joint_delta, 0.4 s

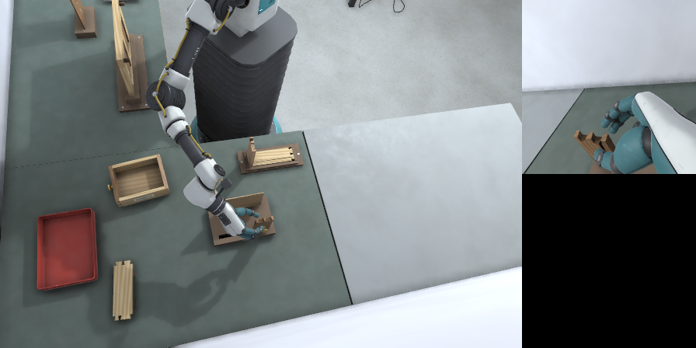R joints 9 55 77 92 -36 23, 537 -505 940, 46 68 -58, 83 -56 0, 30, tips 15 24 125, 24 69 126, 6 69 125, -10 41 66, -22 39 59. Torso joints 383. Base. Camera 672 -819 2078, -19 36 -91, 72 68 11

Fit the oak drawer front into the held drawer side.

R527443490431492512500t500500500r500500500l500500500 B500500500
